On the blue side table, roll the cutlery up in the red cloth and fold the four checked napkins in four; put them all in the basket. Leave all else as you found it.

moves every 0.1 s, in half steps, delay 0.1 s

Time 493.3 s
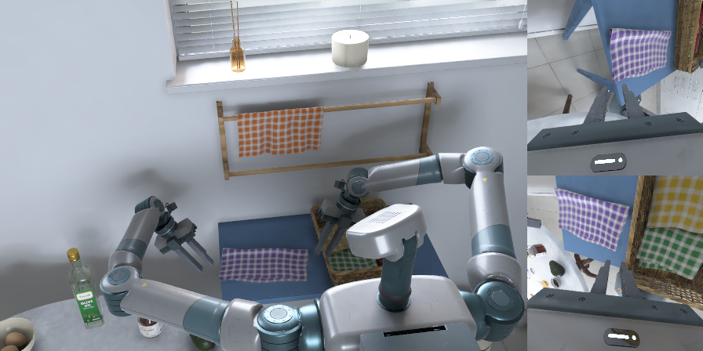C535 R542808582460591488591541508023e650728571 L449822585553585494585447500034e410761503

R524476498e523496494 L502484501
L502492499501500504500
R504496499
hold
hold
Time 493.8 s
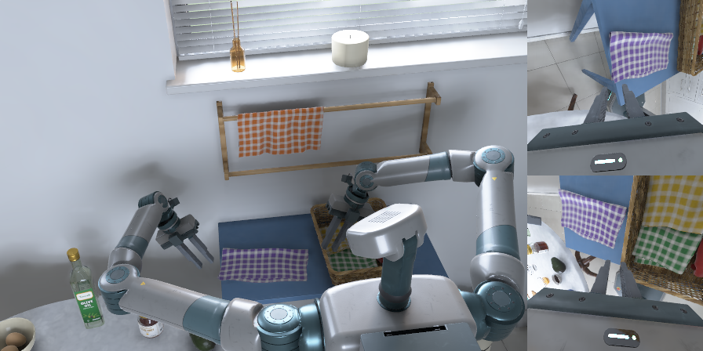C535 R544805582459591487590542509023e653727570 L449820585550587495587450501034e409760503

hold
R508494500502500499500 L506496500501506504503
R515490500 L509496504503516505506
R524486504504502499500 L515496510507526511500
R532482504503502497500 L520498513508534512503
R535480505505502497500 L520498513508538514500
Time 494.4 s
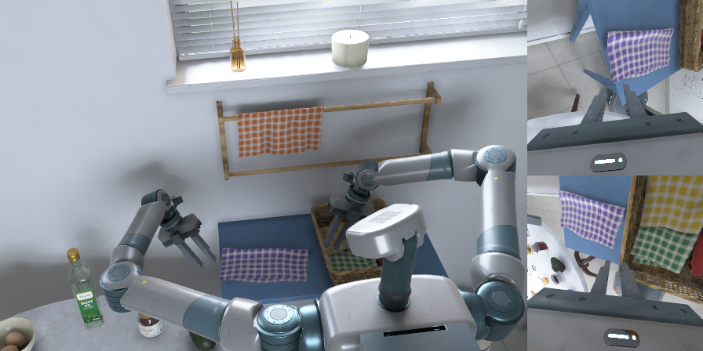C535 R546804582460591488591541509023e655727569 L450820586547588493588452494040e410760505

R537478507505502497500 L522498513508540514503e526488549
R535480507505502497500 L520498513509542516500
R535480505505502497503 L521498515509542516504
R535480505505502495500e516482490 L523500515510542516500
R533480506505502495500e516480490 L523502515510540516503
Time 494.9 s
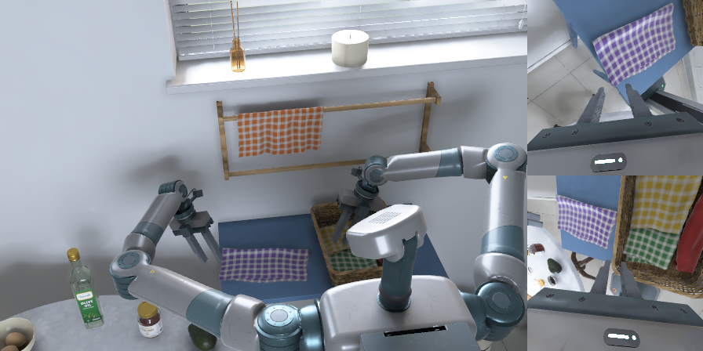C535 R553800584462592492592539509027e660724567 L454820589535593487586463465050e415758514

R533480506505502495500e515478488 L523500515510540516500
R533480506505502497500 L520500513508540514500
R533480506505502497500 L523500515508540514500
R533480506505502497500 L523502515510540514505
R531482506505500495500 L523502515511542511500
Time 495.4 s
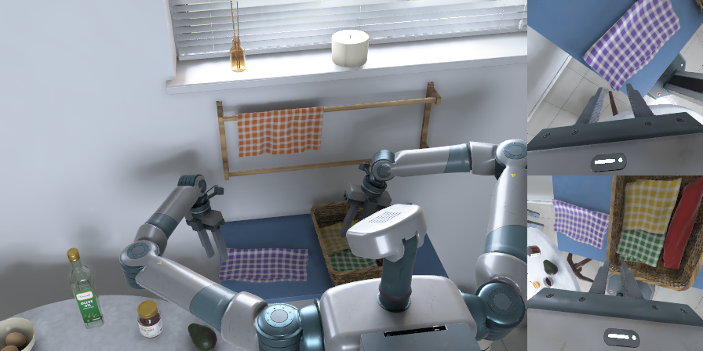C535 R560796585465594497593535509026e665718563 L458821593519597485574476437058e421756522

R531480508505500495500 L523504515513542509500
R529480509505502495500 L525506516512542507500
R529480509507502496500 L525510516512542507504
R529482507507502496500 L527512516512542507500
R529482509507502494500 L525514516512542507500
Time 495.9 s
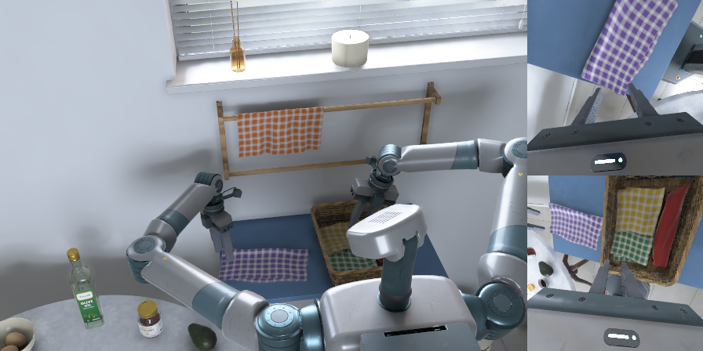C535 R566792587468595500594532509026e668716561 L463822596509599489554486417062e423756525

R529482507505502495500 L525516514512542505500
R529482507505502495500 L523518515512542505504
R528482505505502495500 L520520511512542505500e509506510
R528482503507502494500 L515522510512540507500e506502507
R527484501507502494500 L512524505509534504500
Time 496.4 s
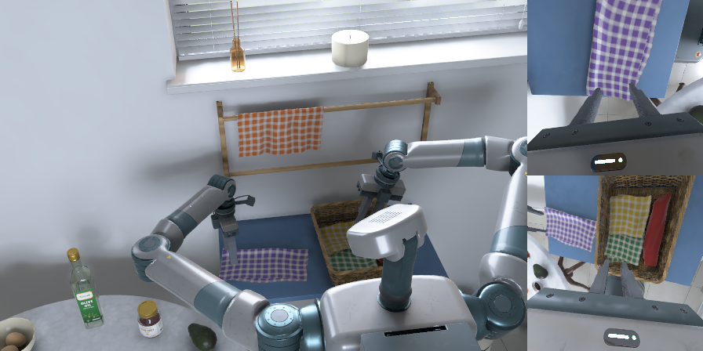C535 R572789589472596505596527509026e671713558 L468827600502600496524496403066e425758527

R525484501509500494500 L509526504507528502500
R525486501509502494500e507482488 L507532502502522501500
R525486501509502494500e507480488 L505534503502518499500
R523488500507502494500 L504532501500514500500
R518490499 L504524499500510500500
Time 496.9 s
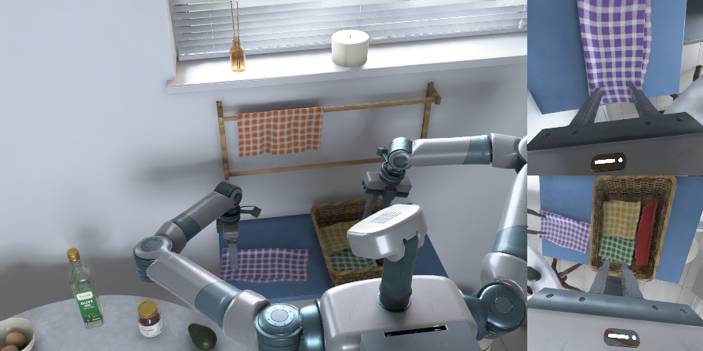C535 R577786590476597511597523509026e673709555 L469834601500600500505500400066e426760528

R510494499
hold
hold
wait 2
L499498498
hold
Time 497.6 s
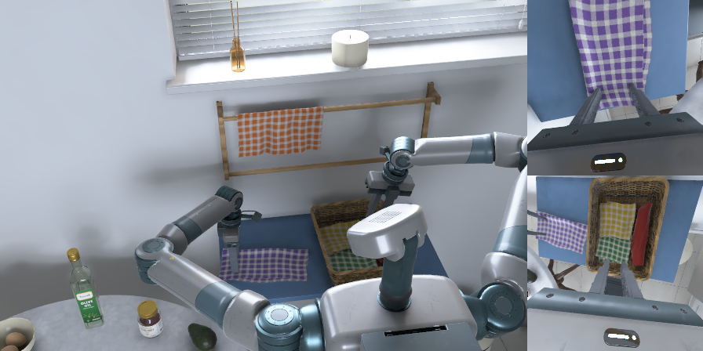C535 R579785590478597512597521509026e674708554 L469836601500600500501500400066e426761528

R499498496502500499500 L498498499
hold
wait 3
L502500499
L502504499502502499500
L501506498
